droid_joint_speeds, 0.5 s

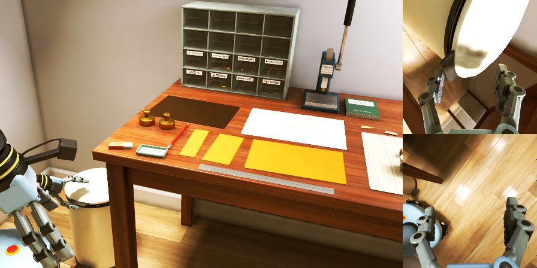R joints 43 11 84 29 -106 146, 620 -251 807, 26 30 -92, 65 -76 -7, 104. L joints -16 -5 58 -99 -43 67, 223 341 391, 49 65 -58, 0 67 74, 82. Torso joints 325. Camera 972 -643 1229, -25 86 -44, 95 30 3

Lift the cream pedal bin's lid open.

[0.00, 0.00, 0.00, 0.00, 0.00, 0.00, 0.00, -0.34, 0.04, 1.12, 1.23, -0.30, -1.34, 0.43, 0.000]
